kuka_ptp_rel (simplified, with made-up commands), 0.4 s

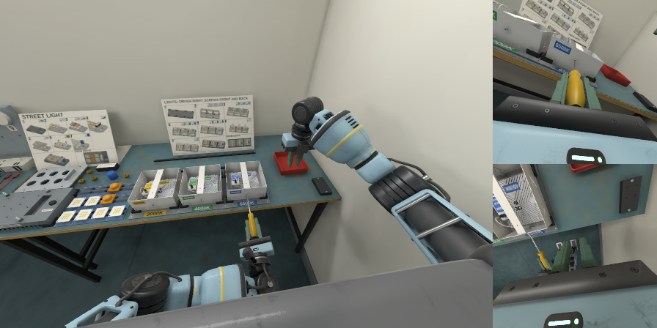R joints 76 30 -49 75 61 -109 33, 558 -258 218, 0 1 -100, 0 -100 -1, 20. L joints 47 -4 -104 70 -51 -91 -57, 427 -77 45, 100 0 0, 0 -98 22, 26. Torso joints 505. Base. Head -8 42. Camera 113 -12 637, 74 -10 -67, -14 -99 0

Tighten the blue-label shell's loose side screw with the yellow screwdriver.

R: PTP_REL {A1 -0.03, A2 0.06, A3 0.03, A4 0.16, A5 0.03, A6 -0.04, A7 0.08}
L: PTP_REL {A1 -0.09, A2 0.08, A3 -2.25, A4 1.97, A5 0.56, A6 -2.76, A7 -13.00}
L: GRIP(0.4)
